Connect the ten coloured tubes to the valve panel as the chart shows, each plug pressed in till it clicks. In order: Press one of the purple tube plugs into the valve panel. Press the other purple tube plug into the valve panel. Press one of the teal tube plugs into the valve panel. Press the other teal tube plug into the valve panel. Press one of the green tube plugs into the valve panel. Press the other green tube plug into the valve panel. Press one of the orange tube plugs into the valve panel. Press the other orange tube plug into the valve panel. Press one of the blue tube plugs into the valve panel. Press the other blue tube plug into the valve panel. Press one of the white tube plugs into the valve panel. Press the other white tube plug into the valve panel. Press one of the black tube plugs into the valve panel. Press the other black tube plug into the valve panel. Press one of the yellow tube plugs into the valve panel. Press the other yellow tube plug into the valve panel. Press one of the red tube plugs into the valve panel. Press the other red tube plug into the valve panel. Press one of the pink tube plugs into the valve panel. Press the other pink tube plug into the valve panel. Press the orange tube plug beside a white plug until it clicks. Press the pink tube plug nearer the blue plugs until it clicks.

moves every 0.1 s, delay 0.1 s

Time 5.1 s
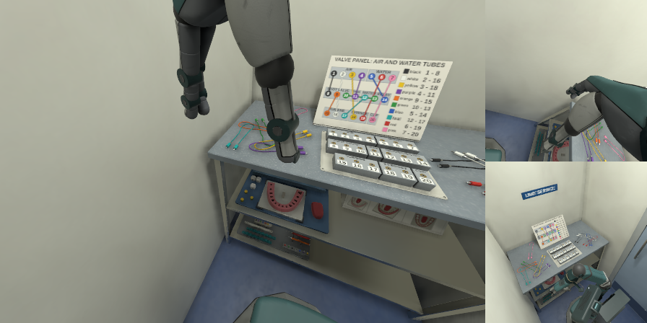C541 R495518280500600500426500567096t515488623i521606624m504606625e560536227 E521541

R500478500e500478500
R500479500e501479499
R500478500e500478500
R500478500e500478500
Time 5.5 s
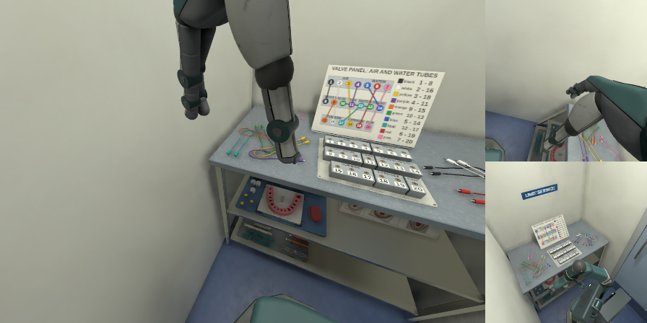C541 R495518280500600500426500567096t515488623i521606624m504606625e561536227 E521541

R500479500e501478499
R501478500e500478500
R501478500e500478500
R500479500e500478500
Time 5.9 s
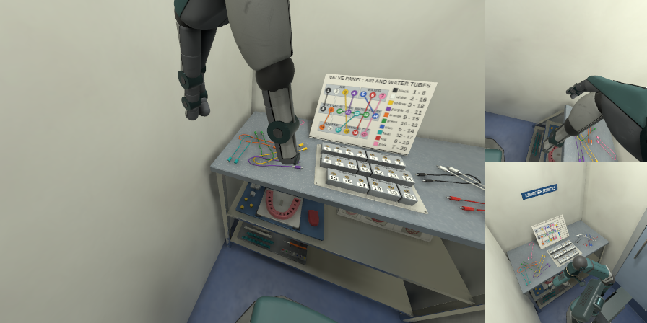C541 R495518280500600500426500567096t515488623i521606624m504606625e561536227 E521541

R500478500e500478501
R500478500e500478500
R500477500e500478500
R500478500e501478499
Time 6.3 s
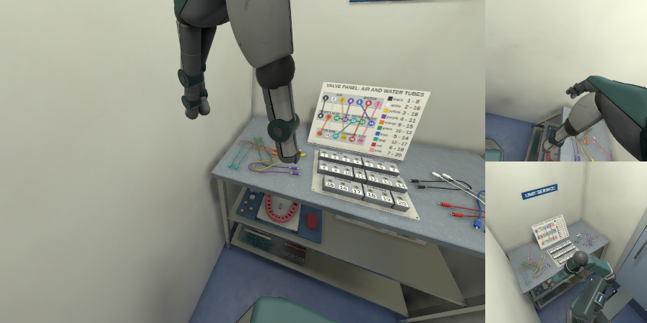C541 R495518280500600500426500567096t515488623i521606624m504606625e561536227 E521541

R500478500e500478500
R500478500e500478500
R500478500e500478500
R500478500e500478500
